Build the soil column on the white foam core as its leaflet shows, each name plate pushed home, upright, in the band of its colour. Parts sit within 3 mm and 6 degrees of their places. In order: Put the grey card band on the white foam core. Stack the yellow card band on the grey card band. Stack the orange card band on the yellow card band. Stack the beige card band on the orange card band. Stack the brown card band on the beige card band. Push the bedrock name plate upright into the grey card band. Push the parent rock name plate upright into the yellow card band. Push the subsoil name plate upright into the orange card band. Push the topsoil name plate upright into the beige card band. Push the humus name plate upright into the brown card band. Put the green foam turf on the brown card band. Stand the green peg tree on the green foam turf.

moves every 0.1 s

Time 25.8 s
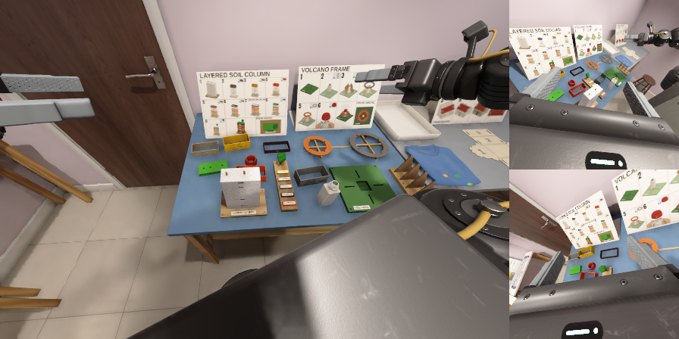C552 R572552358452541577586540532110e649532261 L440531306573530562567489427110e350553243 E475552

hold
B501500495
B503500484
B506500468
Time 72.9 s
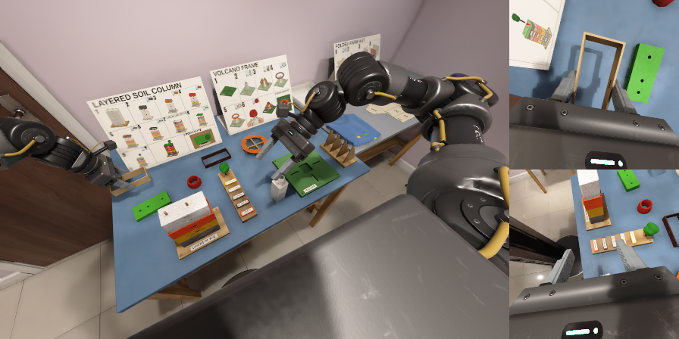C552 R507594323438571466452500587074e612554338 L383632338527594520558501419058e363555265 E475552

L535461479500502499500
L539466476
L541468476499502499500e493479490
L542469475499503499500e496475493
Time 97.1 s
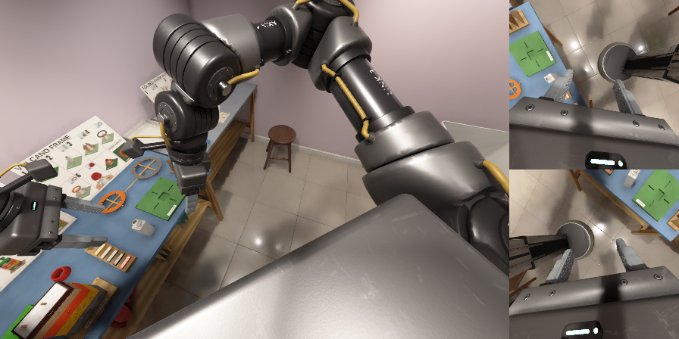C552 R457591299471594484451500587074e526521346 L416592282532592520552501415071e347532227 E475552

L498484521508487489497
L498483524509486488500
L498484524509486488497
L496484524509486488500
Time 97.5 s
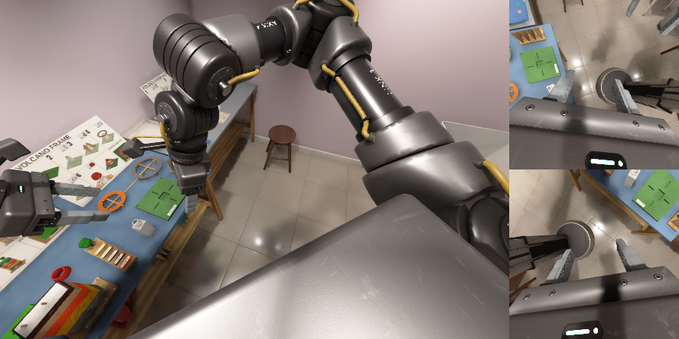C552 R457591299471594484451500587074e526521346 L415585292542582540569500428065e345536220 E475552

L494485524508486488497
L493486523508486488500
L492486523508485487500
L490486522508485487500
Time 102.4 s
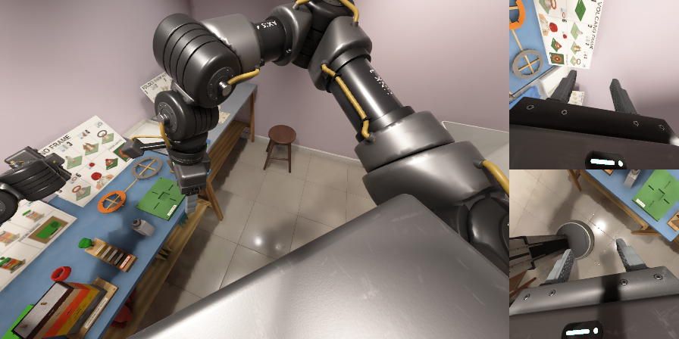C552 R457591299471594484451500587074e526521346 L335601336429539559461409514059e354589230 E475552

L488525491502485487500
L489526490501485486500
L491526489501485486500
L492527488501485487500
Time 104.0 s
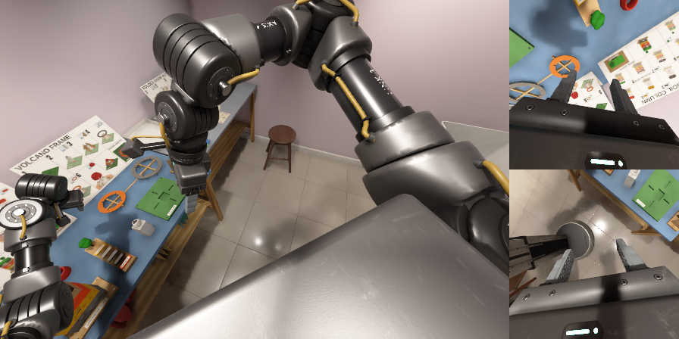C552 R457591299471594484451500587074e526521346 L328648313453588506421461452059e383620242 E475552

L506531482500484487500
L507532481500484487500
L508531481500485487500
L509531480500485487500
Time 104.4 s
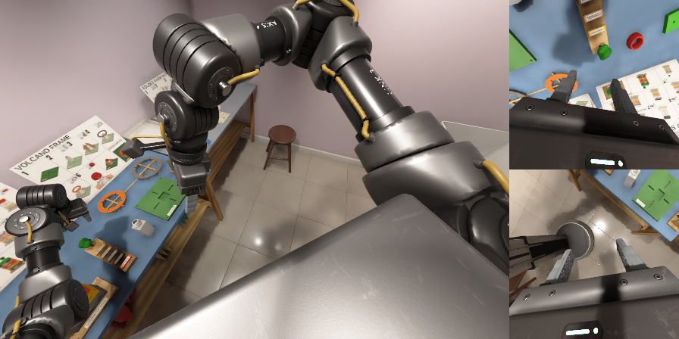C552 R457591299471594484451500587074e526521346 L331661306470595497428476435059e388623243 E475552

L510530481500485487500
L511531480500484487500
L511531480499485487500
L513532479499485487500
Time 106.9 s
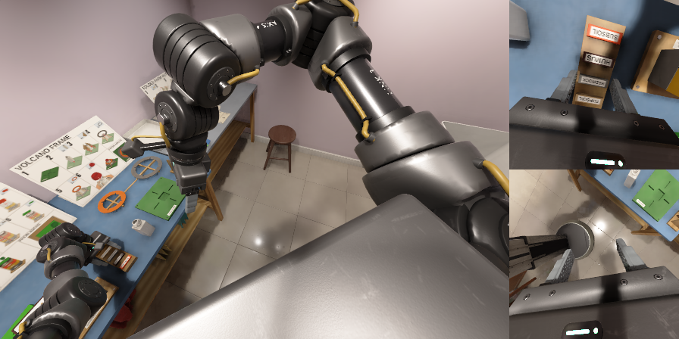C552 R457591299471594484451500587074e526521346 L346702288520598493466500406059e393626245 E475552

L500500501
hold
hold
hold
E508500
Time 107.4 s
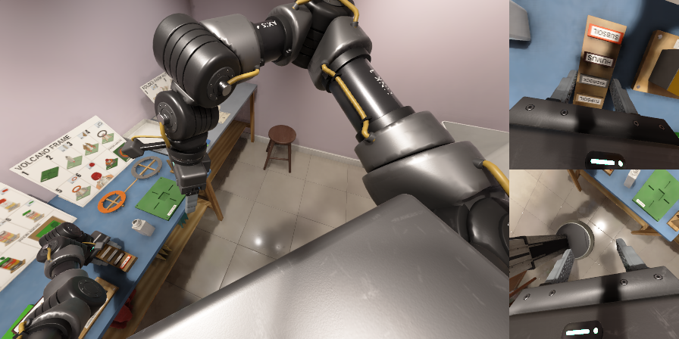C552 R457591299471594484451500587074e526521346 L346702288520598493466500406059e393625245 E475552

E530499
E562498
E595496
E620495
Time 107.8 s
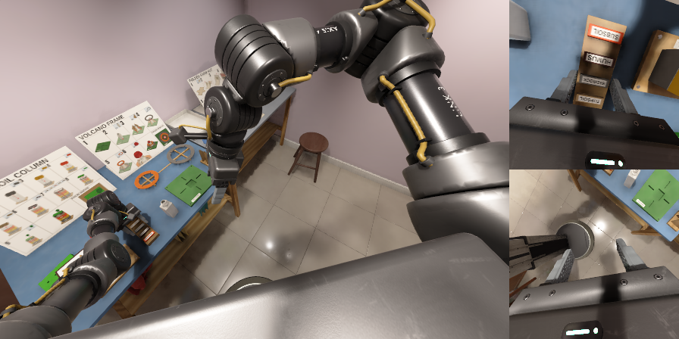C552 R478592308468594492477500597074e557521334 L369702328517598488441500419059e402626274 E492551

E632495
E629495
E609496
E577497
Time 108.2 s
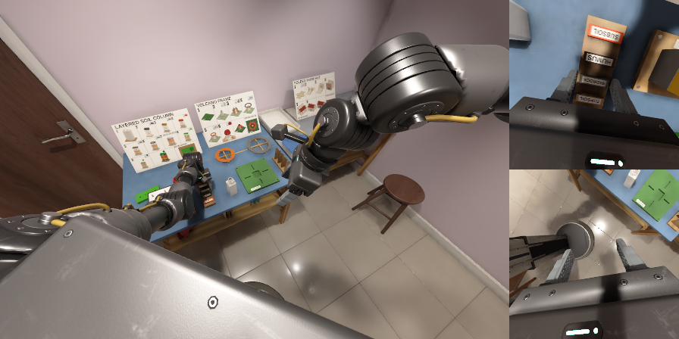C550 R521592307468594510530500595074e602522289 L437703381508598481408500461059e438626317 E522550

hold
hold
hold
hold
hold
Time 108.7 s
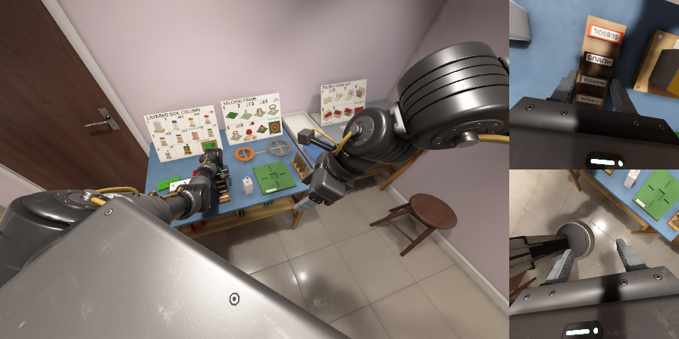C550 R528592305470594513539500592074e608522279 L452703386506598480405500470059e447626322 E528550

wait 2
L500500500500500500497
L500500500500500500496
hold
L500500500500500500497
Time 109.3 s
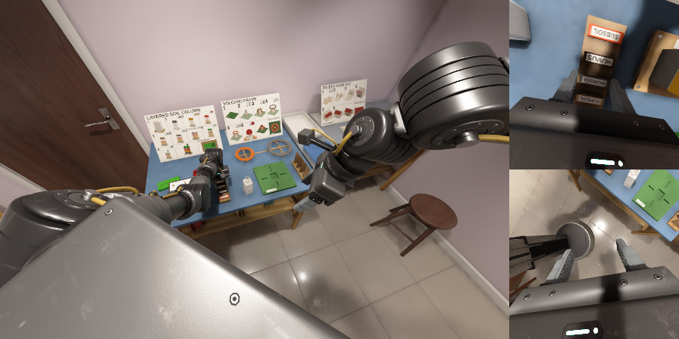C550 R528592305470594513539500592074e608522279 L452703386506598480405500470055e447626323 E528550

hold
L500500500500500500497
hold
L500499500500500500497
hold
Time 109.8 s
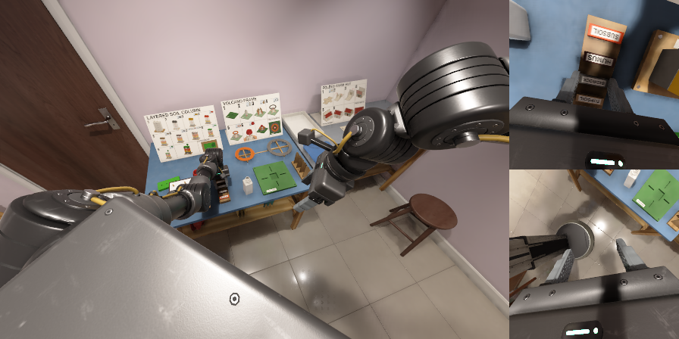C550 R528592305470594513539500592074e608522279 L452703386506598480405500470049e447626323 E528550

hold
L501498500500500500496
L501492500500500500509
L500485499
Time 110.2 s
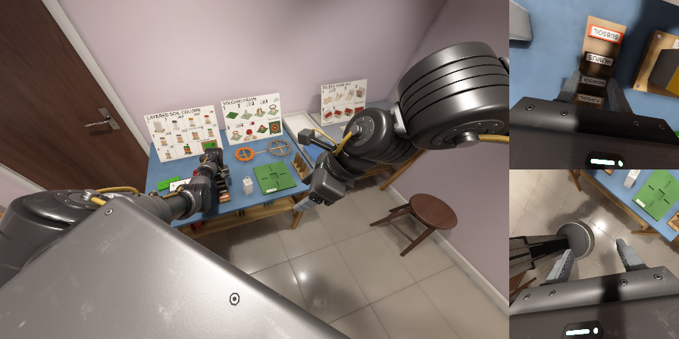C550 R528592305470594513539500592074e608522279 L452702386506598480405500470048e447626322 E528550

L500479499500500500497
L501479496502502500509
L503485491507506502500
L504491484511509503500
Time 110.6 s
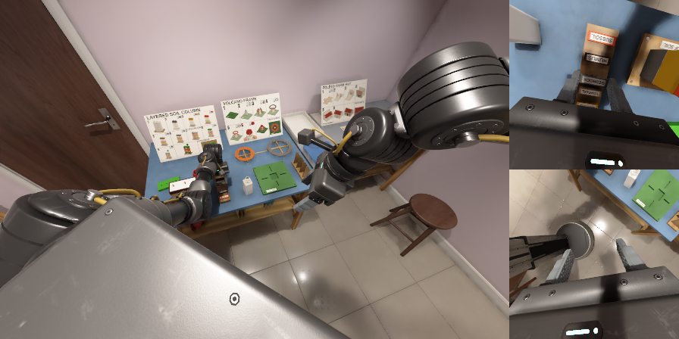C550 R528592305470594513539500592074e608522279 L453694384505599484404500473048e448631316 E528550

L505494479513511503500
L505494478515511503500
L505495478516511503500
L504496478517510502500
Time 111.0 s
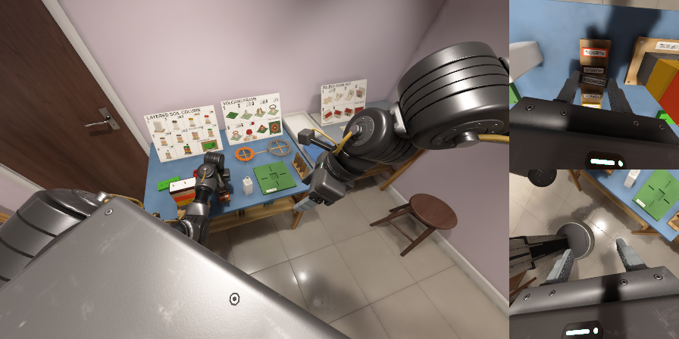C550 R528592305470594513539500592074e608522279 L455691376499600505401500488048e447641297 E528550

L502498479518509501500
L500499479518508501500
L498500480519507500500
L497501480519506500500e459502453
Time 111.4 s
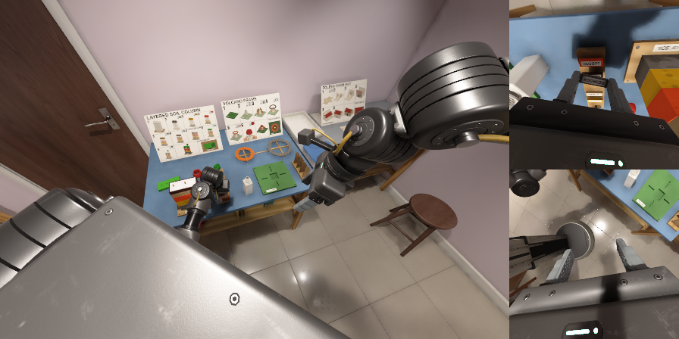C550 R528592305469594513539500592074e608522279 L455690368499595530400500499048e438646276 E528550

L495502481519504499500e443495460
L493503481520503499500e433488467
L491505482520502498500
L489506483520500499500
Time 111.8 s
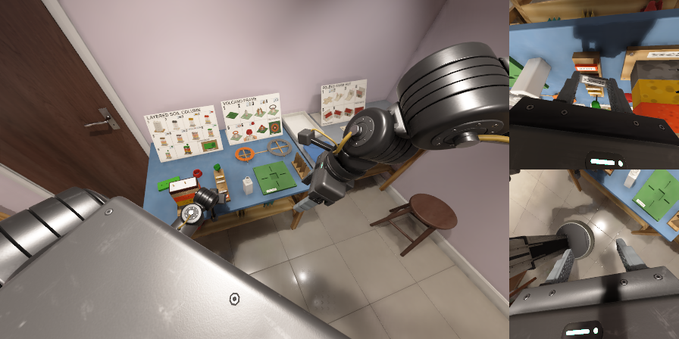C550 R528592305470594513539500592074e608522279 L453691361502585552400500504048e415642261 E528550

L486507484520498500500
L483507485520496500500
L480508487519495500500
L478508488519494501500
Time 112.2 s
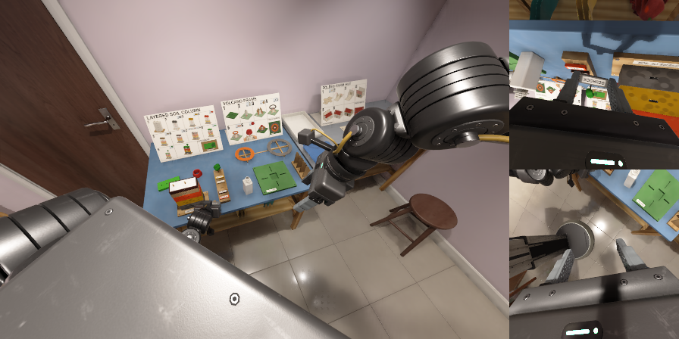C550 R528592305470594513539500592074e608522279 L447694355501568573400501500048e408638249 E528550

L475509489519492501500
L474509491518491502500
L472509492517490502500
L471508493516490503500
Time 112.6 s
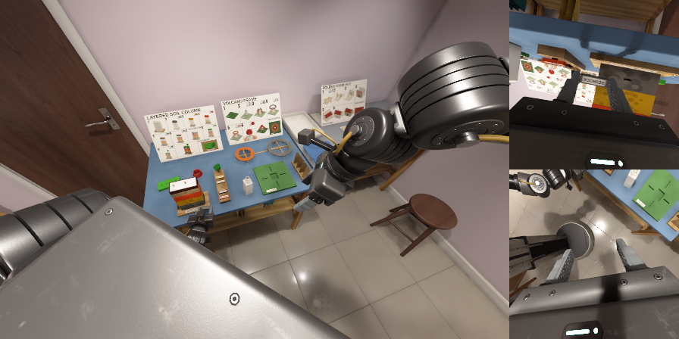C550 R528592305470594513539500592074e608522279 L435698350489544589401500487048e414639241 E528550

L469509493516489503500
L470508495515489503500
L474506496512490503500
L482504497508493502500
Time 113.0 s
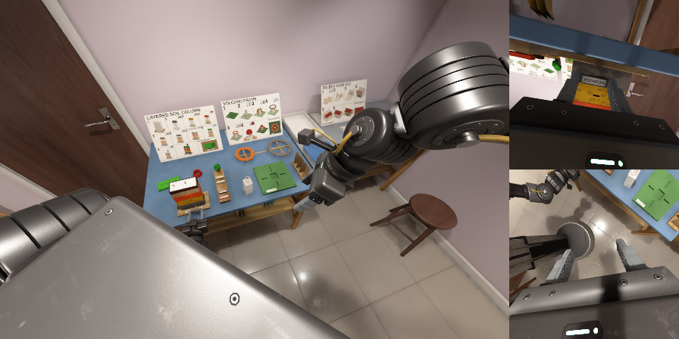C550 R528592305470594513539500592074e608522279 L423701348474524593404500473048e422641242 E528550

L491502498504496501500
hold
hold
L498500503
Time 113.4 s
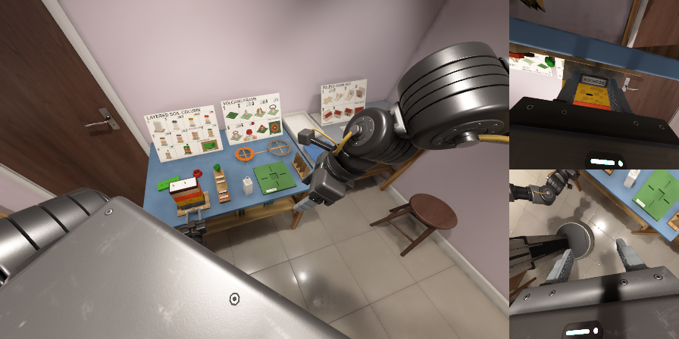C550 R528592305470594513539500592074e608522279 L421702347470521593405500470048e425642242 E528550

L497500506
L496500509
L496500510
L495500514
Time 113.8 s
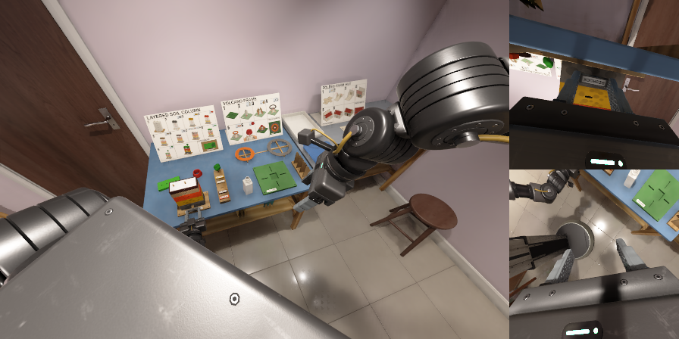C550 R528592305470594513539500592074e608522279 L419702350470521593405500470048e424643245 E528550

L495500516
L497500512
hold
hold
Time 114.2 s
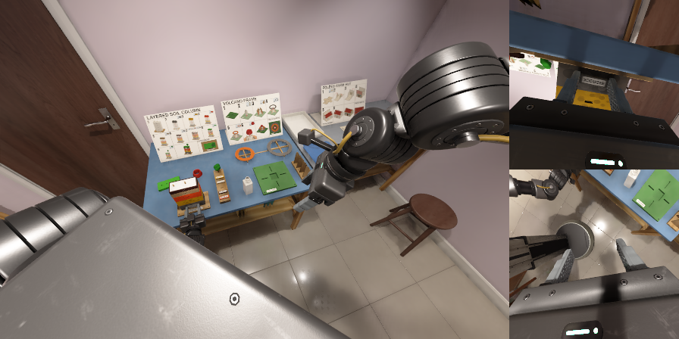C550 R528592305470594513539500592074e608522279 L418702355470521593405500470048e424643248 E528550

L500500501500500500512
hold
hold
hold
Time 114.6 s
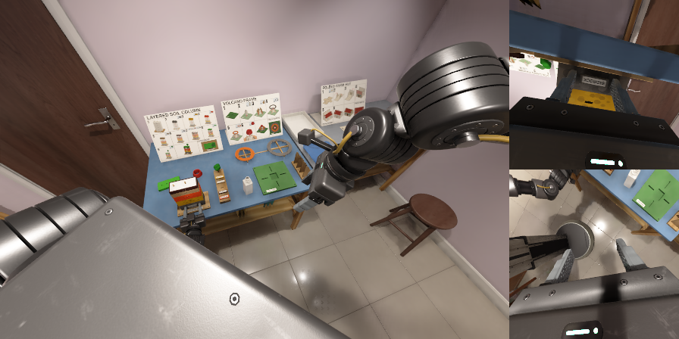C550 R528592305470594513539500592074e608522279 L418702355470521593405500470060e424643249 E528550

hold
hold
L503499489
L508499481499500500500
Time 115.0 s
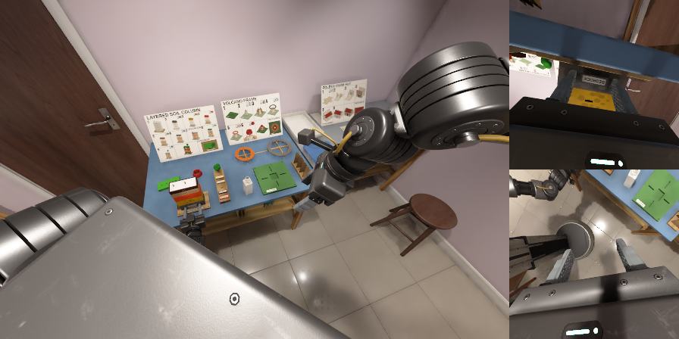C550 R528592305470594513539500592074e608522279 L418702354470521593405500470060e424643247 E528550

L522497486494500498500
L535492499490500497500
L542489508486500496500e507501499
L544489512483500495500e511503505
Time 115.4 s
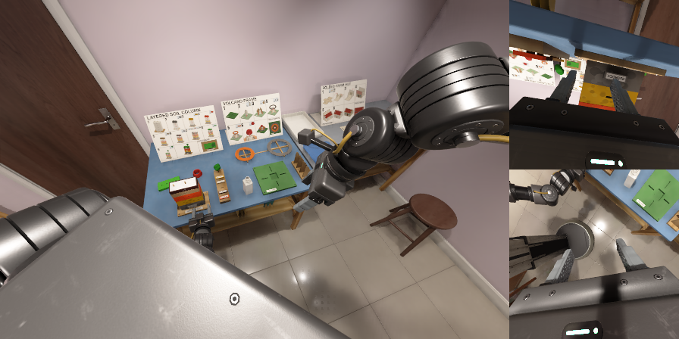C550 R528592305470594513539500592074e608522279 L433698353472537589405500470060e426643243 E528550

L541489515482500494500e516505512
L537489518482500494500
L529490520482500494500
L524491523482500494500
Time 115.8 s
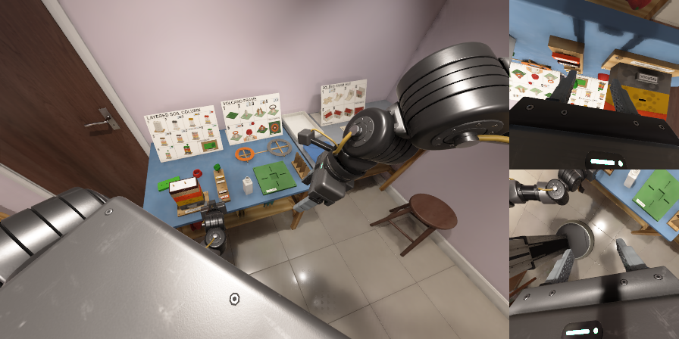C550 R528592305470594513539500592074e608522279 L446695359475557578405500470060e434645250 E528550

L519492526482500494500
L514494529482500494500
L509496533481500494500
L505499535481500494500
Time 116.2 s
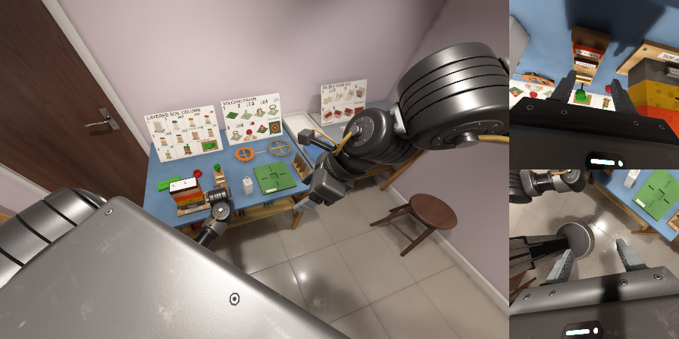C550 R528592305470594513539500592074e608522279 L452692373482579558405500470060e441646267 E528550

L500500539482500494500
L496502542482500494500
L493505544482500495500
L490508545483500495500
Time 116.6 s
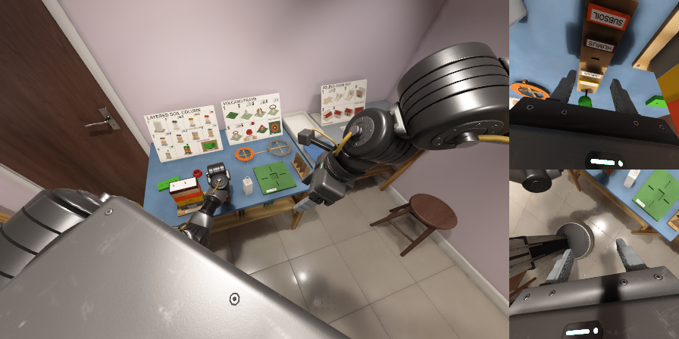C550 R528592305470594513539500592074e608522279 L450694390488593536405499470060e448642292 E528550

L488511545484500495500
L490515539486500495500
L493518526491500497500
L497520510
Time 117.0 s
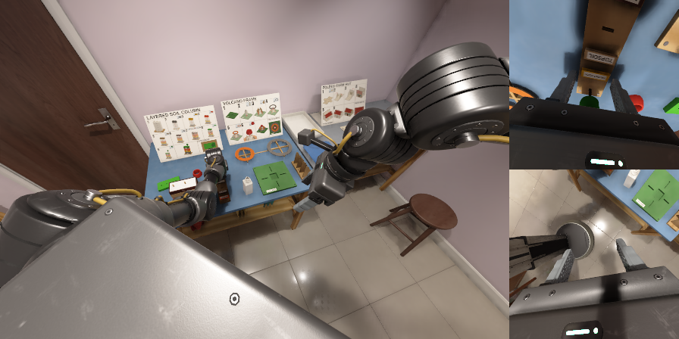C550 R528592305470594513539500592074e608522278 L447701403493598519405500470060e452629317 E528550

L499513501
hold
L500500499
L500501500500500500500
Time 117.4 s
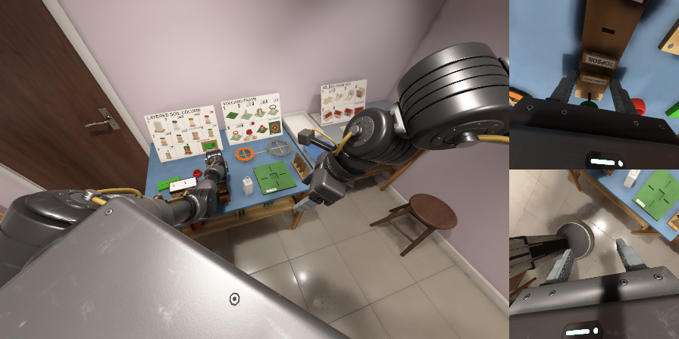C550 R528592305470594513539500592074e608522279 L447703404493598520405500470060e452628320 E528550

L500501500
hold
L500500499500500500497
L500499500500500500496
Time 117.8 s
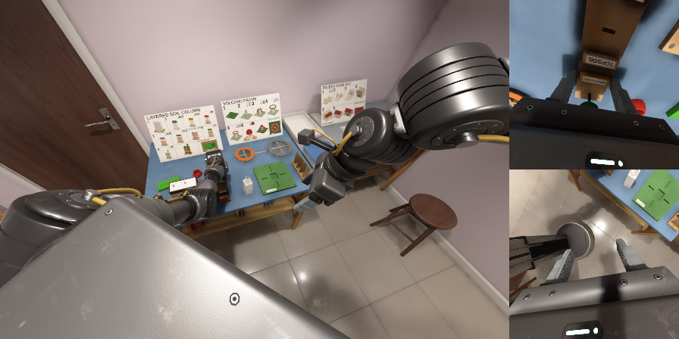C550 R528592305470594513539500592074e608522279 L447703404493598520405500470058e452628319 E528550

hold
L500500500500500500497
hold
L500500500500500500497
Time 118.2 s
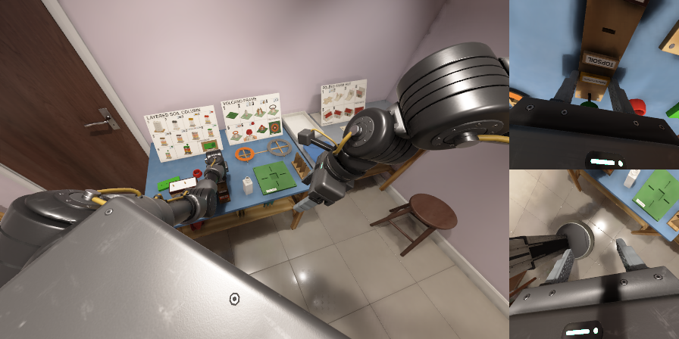C550 R528592305470594513539500592074e608522279 L447703404493598520405500470050e452628319 E528550

hold
L500499500500500500497
hold
hold
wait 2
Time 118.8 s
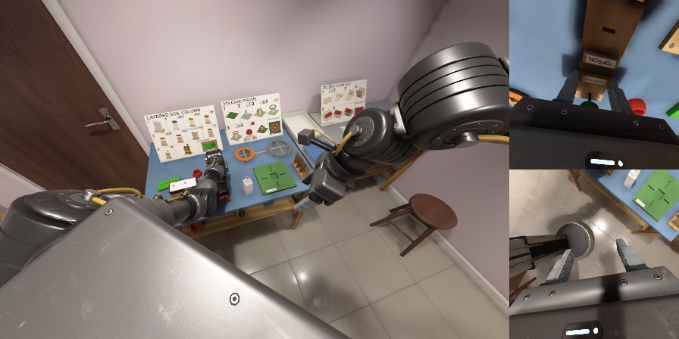C550 R528592305470594513539500592074e608522279 L447703404493598520405500470049e452628319 E528550

L500494499
L500488499
L500481500
L501478498501500500500
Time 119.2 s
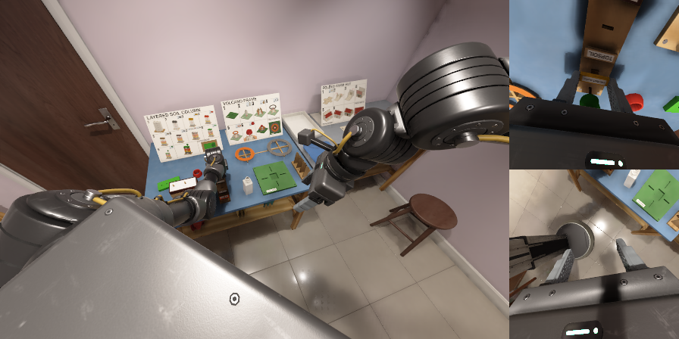C550 R528592305470594513539500592074e608522279 L447697404494598520405500470049e452629318 E528550

L503480486506500502500
L508485472511500504500
L511488461515500505500
L511487459518500506500
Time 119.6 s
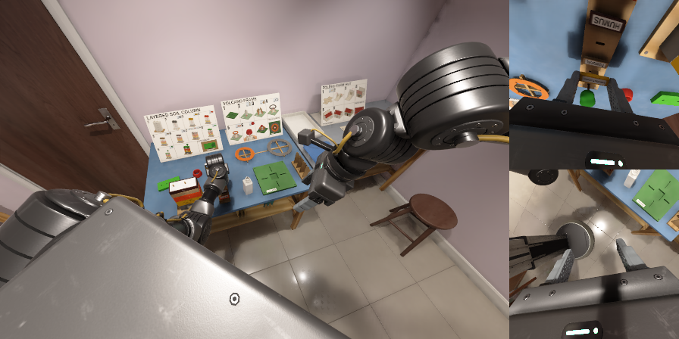C550 R528592305469594513539500592074e608522279 L450691392488593536405500470049e448639301 E528550

L510490460519500506500
L508492462519500505500
L505494465518500505500
L503494467518500506500
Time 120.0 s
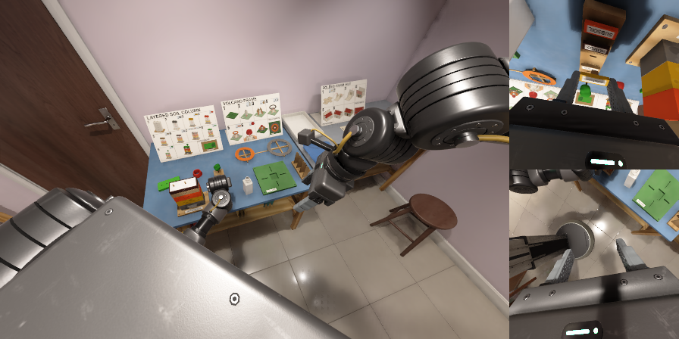C550 R528592305470594513539500592074e608522279 L453687378482579559405500470049e439645279 E528550

L501495468519500506500
L499496470519500506500
L496498472519499506500
L493499475519499507500
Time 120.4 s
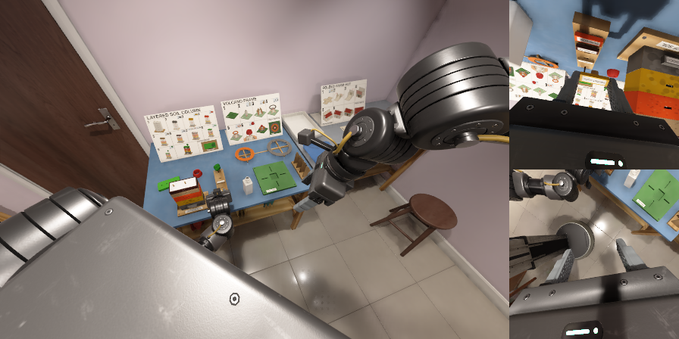C550 R528592305470594513539500592074e608522279 L452685366476559577405500469049e434646262 E528550

L491501476519500507500
L488501478519500506500
L485502480519500506500
L483502482519500506500
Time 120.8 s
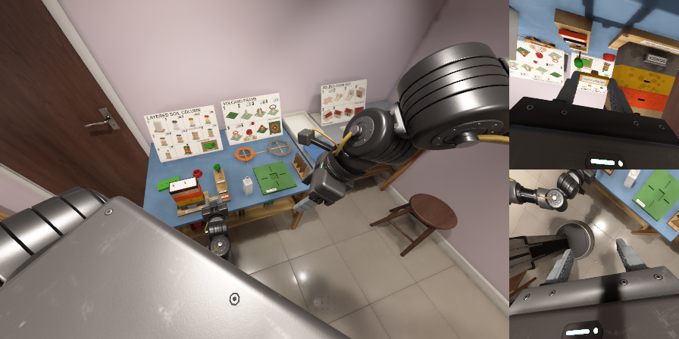C550 R528592305470594513539500592074e608522279 L447686357471535589405500469049e430645250 E528550

L480503483519500506500
L477504485518500506500
L473504487518500506500
L470504489519500506500
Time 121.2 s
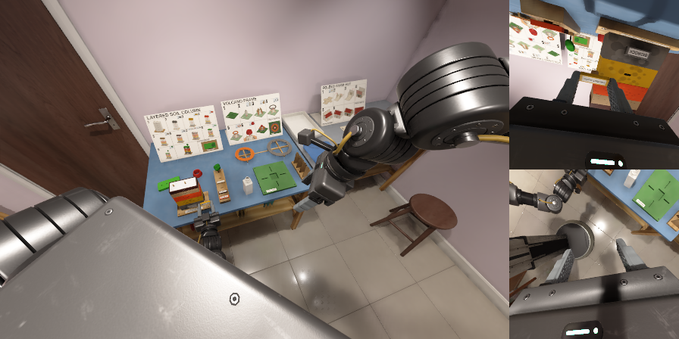C550 R528592305470594513539500592074e608522279 L437688351469508595405500469049e429644246 E528550

L466505491519500506500
L464504492518500506500
L466504494515500505500
L474503496512500504500
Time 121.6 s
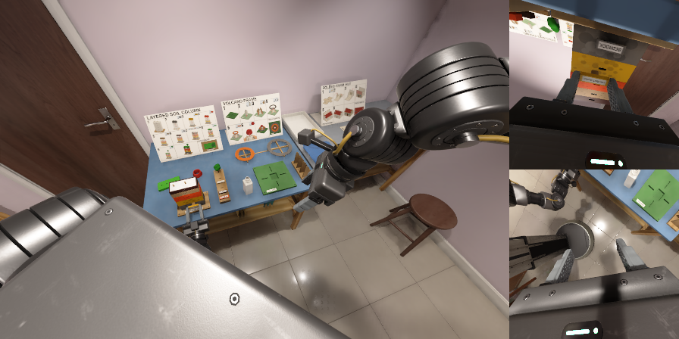C550 R528592305470594513539500592074e608522279 L423689348470483594405500470049e434645252 E528550

L486502497
L496501498
hold
L499500500
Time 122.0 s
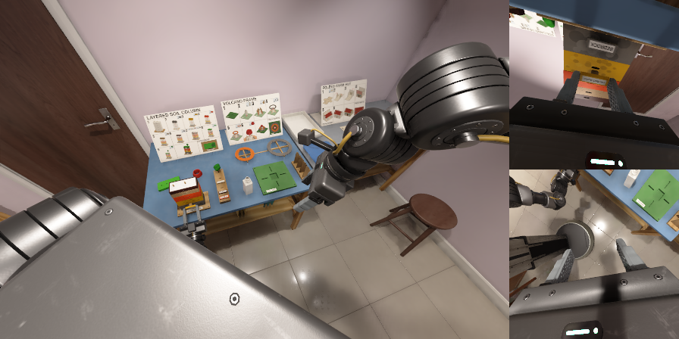C550 R528592305470594513539500592074e608522279 L420690347470479593405500470049e437646256 E528550

hold
hold
L499499504
L497499506500501500500
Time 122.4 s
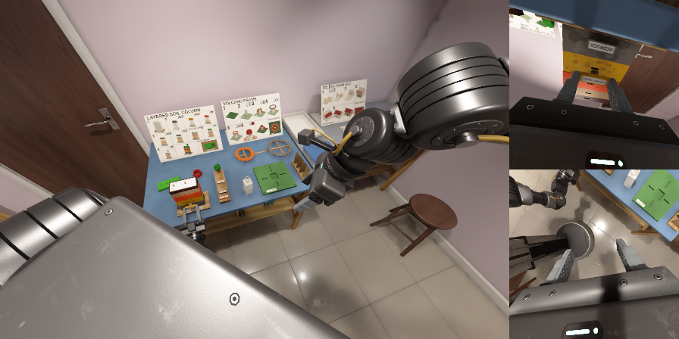C550 R528592305470594513539500592074e608522279 L420690348470479593405500470049e437646256 E528550

L496499509
L496500510
L496500514
L495500517
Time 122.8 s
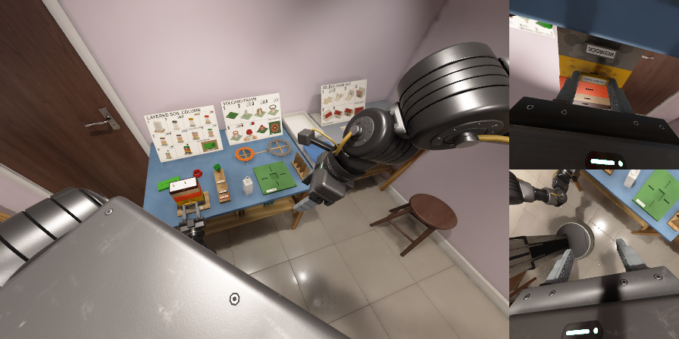C550 R528592305470594513539500592074e608522279 L418690353471479593405500470049e436646259 E528550

L497499513
hold
hold
L499500501500500500511
